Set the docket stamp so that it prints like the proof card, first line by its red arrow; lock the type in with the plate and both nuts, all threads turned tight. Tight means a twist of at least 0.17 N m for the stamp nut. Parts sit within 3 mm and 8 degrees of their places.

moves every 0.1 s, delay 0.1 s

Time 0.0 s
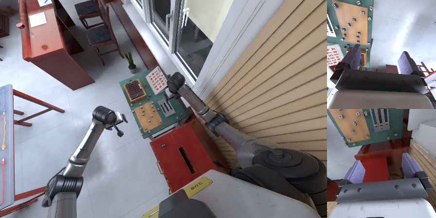C569 R518664333500600500589500546094e576645282 L430670290500600500411500454094e403629213 E473569

hold
R498500500
R493498501500499501500
R483496503500498503500
R470493505501496506500e484495511
R458489506501495508500e478491515
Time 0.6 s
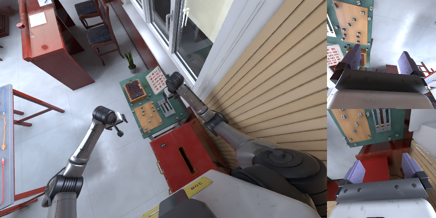C569 R515663333498600500588502547094e573645283 L430671290500600500411500454094e403629213 E473569

R447483507501494509500e470488518
R437478506501492510500e463484520
R429473505502491511500e460480522
R423467502503490512500e456474523
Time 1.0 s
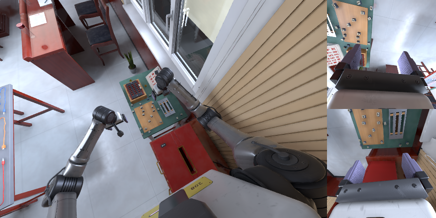C569 R494657336486599501583511554094e562640290 L430671290500600500411500454094e403629213 E473569

R420461499503490513500e454469523
R417455495503489513500e452464522
R418450491504489512500e451459520
R420447487505489511500e451454516
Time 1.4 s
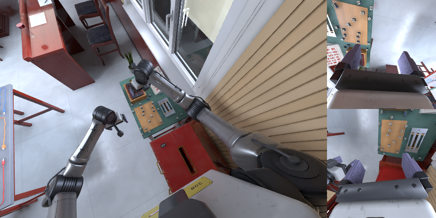C569 R462642336470595501571522566094e543628299 L430671290500600500411500454094e403629213 E473569

R425446484506490510500e454451513
R430446482506491510500e457450509
R438448480506492508500e461450505
R445450480506493507500e465451501
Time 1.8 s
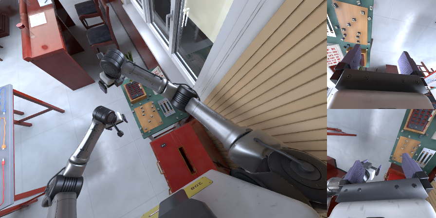C569 R431620330456590503558525578094e523608305 L430671290500600500411500454094e403629213 E473569

R452454480507494507500e469455498
R460459482507495506500e476458497
R467465484506497505500e479463495
R474470487505498504500e482470494
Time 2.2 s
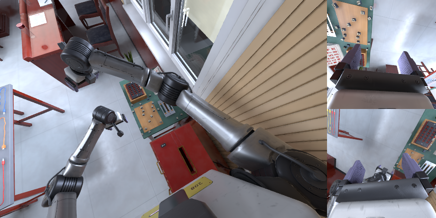C569 R410601322448585507548523585094e510589305 L430670290500600500411500454094e403629213 E473569

R480477489504498503500e487477494
R487484493503498502500e492484496
R492490496e495490497
Re498496499
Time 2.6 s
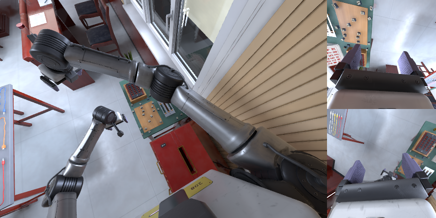C569 R401591317444582510545519587094e504578302 L430671290500600500411500454094e403629213 E473569

hold
hold
hold
B503500496
B513500484
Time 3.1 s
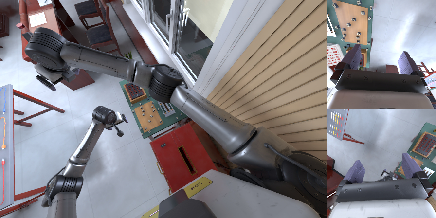C569 R401590317444582510545519587094e504577302 L430670290500600500411500454094e403629213 E473569

B527500467
B542501450
B552502438
B557505432
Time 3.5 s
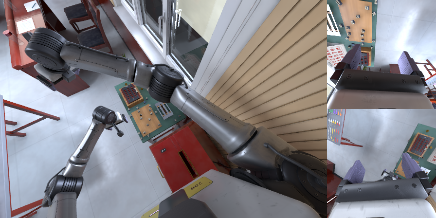C569 R397589324444582512547519586094e500576307 L426670296500600500410500457094e396628220 E473569

B558508430
B554510434
B546510443
B533509457
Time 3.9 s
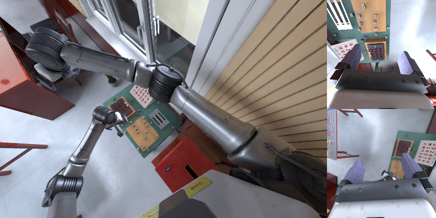C569 R398594323444582512547519586094e501581305 L427674295500600500410500457094e398633219 E473569

B519507474
B509503488
B510503487
B521508472
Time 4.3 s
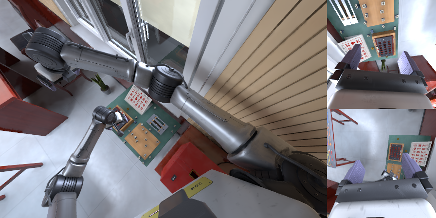C568 R403589320444582510544520588094e507576306 L433669293500600500411500454094e407628216 E473569

B535515454
B546520440
B552524431
B553527429
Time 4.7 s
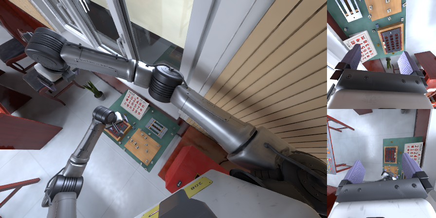C569 R398590323444582512547519586094e501577306 L427670295500600500410500456094e398629219 E473569

B549529432
B541528441
B530522454
B519515470
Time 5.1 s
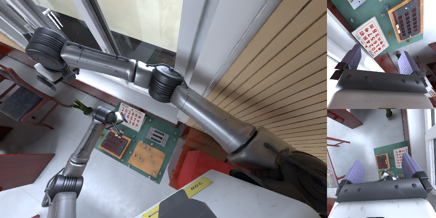C569 R399590323444582512547519586094e501578305 L427671295500600500410500457094e398630219 E473569

hold
hold
hold
hold
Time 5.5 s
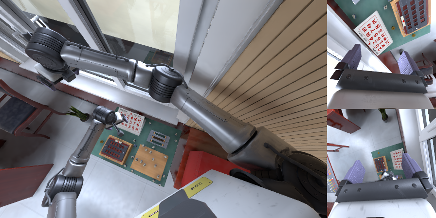C568 R396588323444582511545519587094e499576308 L425669296500600500411500455094e397627220 E473569

hold
hold
hold
R500502500 L500502500
R500506500e500506500 L500506500e500506500
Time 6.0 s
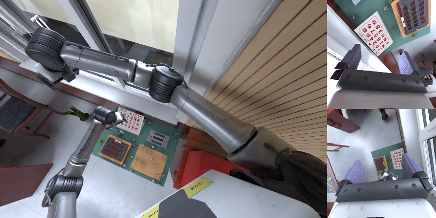C568 R396588324444582511546519587094e499575308 L425669297500600500411500455094e397627220 E473569

R500513500e500513500 L500513500e500514500
R500519500e500520500 L500519500e500520500
R500524500e500523500 L500524500e501522500
R500528500e501525500 L500528500e501523499
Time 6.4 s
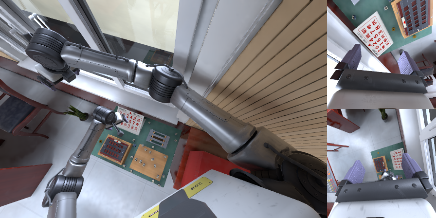C568 R406592320444582512547519586094e508580303 L435673292500600500410500457094e406631216 E473569

R500526500e501524500 L501526500e501523499
R500522500e500522500 L500522500e500522500
R500520500e500521500 L500520500e499521500
R500521500e500522500 L499521500e499521500
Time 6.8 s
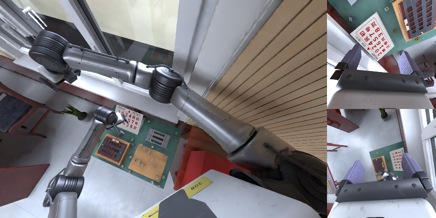C569 R398594318444582510545519587094e501580304 L428674292500600500411500454094e401632214 E473569

R500522500e500522500 L500521500e500522500
R500522500e500522500 L500521500e500522500
R500521500e500521500 L500521500e500522500
R500521500e500522500 L500522500e500522500
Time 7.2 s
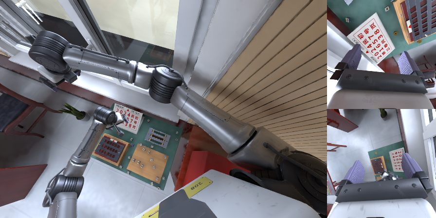C568 R400600318444582510545519587094e503587303 L429680291500600500411500454094e402638214 E473569

R500521500e500522500 L500522500e500522500
R500522500e500522500 L500522500e500522500
R500522500e500522500 L500522500e500522500
R500520500e500520500 L500520500e500521500
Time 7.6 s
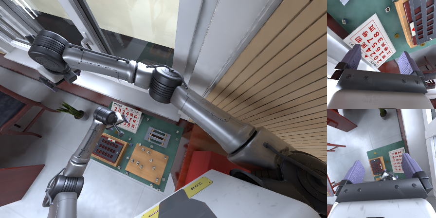C569 R398595316444582510544519588094e501582303 L428676290500600500411500454094e402633212 E473569

R500515500e499517500 L500515500e499520501
R500508500e499511500 L500508500e498513501
R500503500
hold
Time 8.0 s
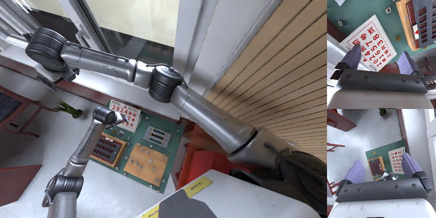C568 R398590319444582510545519587094e501578305 L427671292500600500411500454094e400630215 E473569

hold
hold
hold
E505500
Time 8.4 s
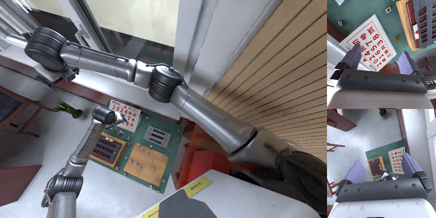C568 R399589320444582510544519587094e501576305 L428669293500600500411500454094e401628216 E473569

E523500
E550500
E583499
E614499
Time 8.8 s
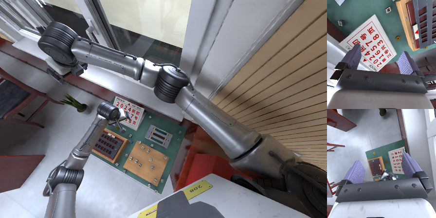C569 R404587325445582514551519584094e506574303 L432667296500600500408500461094e399626221 E479569

E639499
E656499
E664498
E662498
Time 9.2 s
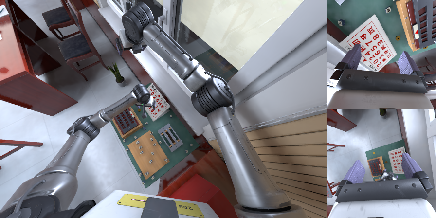C569 R463591365460582540586519547094e540579294 L472672326500600500401500513094e406631278 E512568

E650498
E629499
E600499
E566500
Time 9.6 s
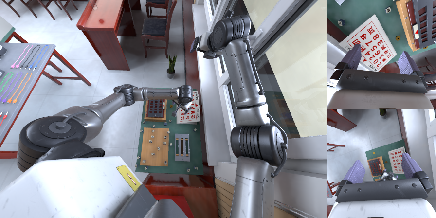C568 R544592356492582556597519486094e564580254 L528673320500600500428500569094e447632320 E547568

hold
hold
hold
hold
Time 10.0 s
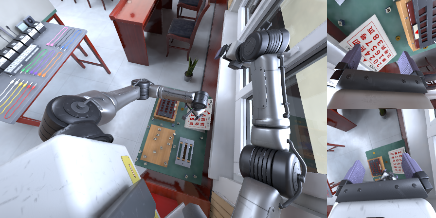C569 R570596340505582557592519465094e566583236 L546676308500600500445500584094e467635327 E557568

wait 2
L499500500500499500500
L495500502500496500500
L488500504500491500500
L477500509500482500500
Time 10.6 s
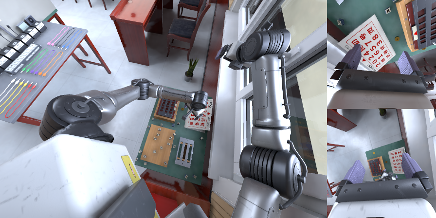C569 R571596340505582557591519464094e566583236 L545676308500600500443500582094e467635328 E557568

L467500513500473500500
L457500517500465500500
L452499518500461500500
L453499518500462500500
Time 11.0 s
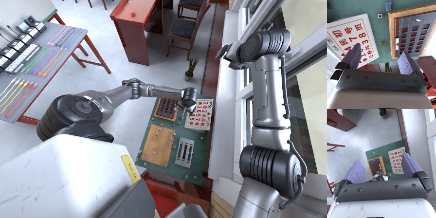C569 R571596340505582557591519464094e566583236 L531676314500600500415500552094e454637329 E557568

L460500516500467501500
L472500511500477501500
L483500506500486500500
L492500503500493500500
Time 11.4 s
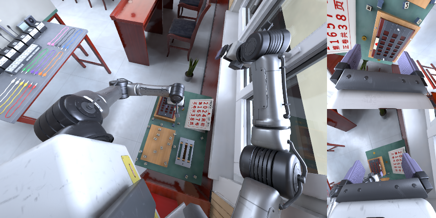C569 R571596340505582557591519464094e566583236 L516675320500600500401500513094e437638329 E557568

hold
hold
hold
hold
hold
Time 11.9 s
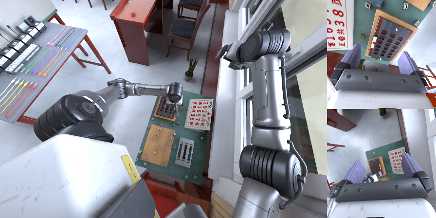C569 R571596340505582557591519464094e566583236 L515675320500600500400500509094e434638329 E557568

hold
L500493500
L500485500500500500460
L500473500500500500460e504489511
L500466500500501500460e505480519
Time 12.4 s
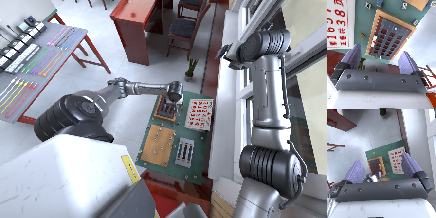C569 R571596340505582557591519464094e566583236 L515671320500600500400500509094e435637330 E557568

L499470500500503500500e504478520
L497483497501506500460e501483515
L493504491502514500460e495487510
L488523486503524499460e488493504
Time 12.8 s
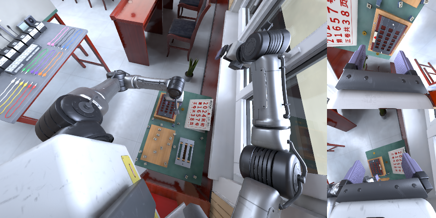C569 R571596340505582557591519464094e566583236 L514662319500600501401500516069e436630337 E557568

L483538482504534498463e482498499
L480546477505541497500e478503494
L479549475506544496500e477505491
L479550474505544495500
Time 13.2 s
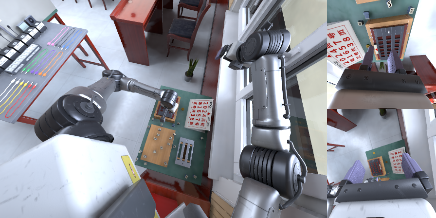C569 R571596340505582557591519464094e566583236 L507678311505600507421500561033e429628337 E557568

L479549475504544494500
L480546476503542494500
L484540480502534495500
L488533484501525496500
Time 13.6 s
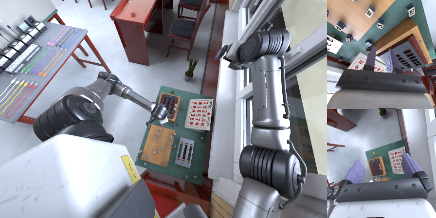C568 R572591347505582557591519464094e567579243 L500693308517598505471500596028e422625341 E557568

L493529491500515498500
L497526497
L500520499500501500500
L500514500
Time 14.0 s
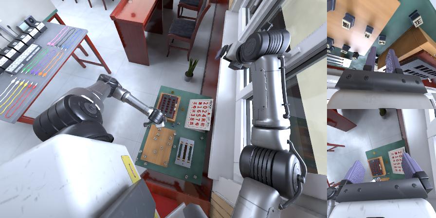C568 R572591347505582557591519464094e567579243 L497705305520598502489500599028e421628339 E557568

L500507500500500500500
hold
hold
hold
hold
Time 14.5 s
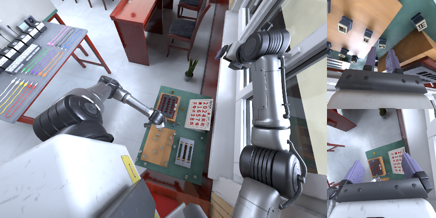C568 R572591347505582557591519464094e567579243 L497708305520598502489500599028e421629338 E557568

L501503500
L502506500500499500500
L504511500
L504514501500499500500
L503512500
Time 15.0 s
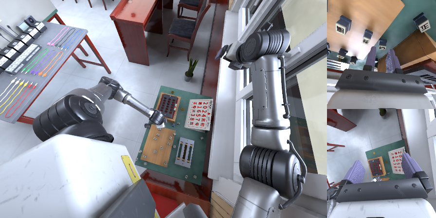C568 R572591346505582557591519464094e567579243 L498710305520598502489500599028e422631337 E557568

L502508500
L500504500
L500502501
L500500500
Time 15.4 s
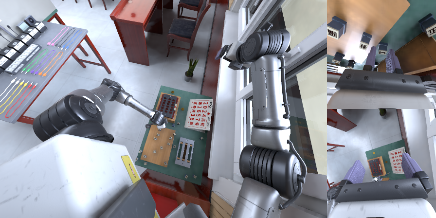C568 R572591347505582557591519464094e567579243 L499714305520598502488500599028e423632335 E557568

hold
L500500500500500500480
L500500500
hold
hold
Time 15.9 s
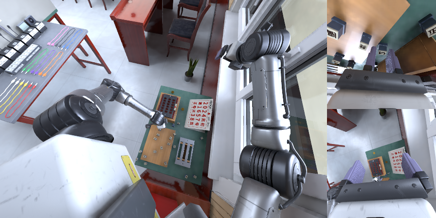C568 R572591347505582557591519464094e567579243 L499714305520598502488500599023e423632335 E557568

hold
hold
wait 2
L500493500
L500484500
